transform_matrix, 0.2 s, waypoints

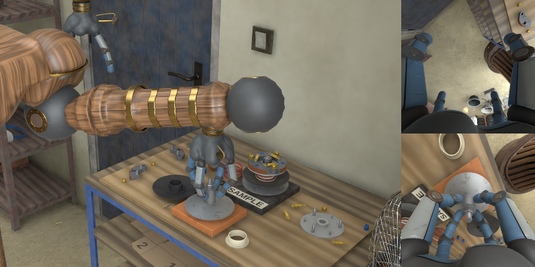R 466 -428 101, -1 0 -100, 0 100 0, 39, tips 0 -30 178, 30 0 178, 0 29 178, -29 0 178. L 665 186 312, 0 0 -100, 0 -100 0, 195, tips 0 110 179, 110 0 179, 0 -110 179, -110 0 179. Camera -689 -1043 900, 79 44 -43, 50 -87 2
right matrix: -1.000 0.000 -0.005 0.466 0.000 1.000 0.000 -0.428 0.005 0.000 -1.000 0.101; gripper: 0.039; thumb: 0.000 -0.030 0.178; index: 0.030 0.000 0.178; middle: 0.000 0.029 0.178; ring: -0.029 0.000 0.178
left matrix: 1.000 0.000 -0.002 0.665 0.000 -1.000 0.003 0.186 -0.002 -0.003 -1.000 0.312; gripper: 0.195; thumb: 0.000 0.110 0.179; index: 0.110 0.000 0.179; middle: 0.000 -0.110 0.179; ring: -0.110 0.000 0.179

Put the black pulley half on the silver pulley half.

right matrix: -1.000 -0.001 -0.005 0.469 -0.001 1.000 0.001 -0.423 0.005 0.001 -1.000 0.132; gripper: 0.055; thumb: 0.000 -0.037 0.178; index: 0.038 0.000 0.179; middle: 0.000 0.037 0.179; ring: -0.037 0.000 0.178
left matrix: 1.000 0.000 -0.002 0.664 0.000 -1.000 0.002 0.187 -0.002 -0.002 -1.000 0.312
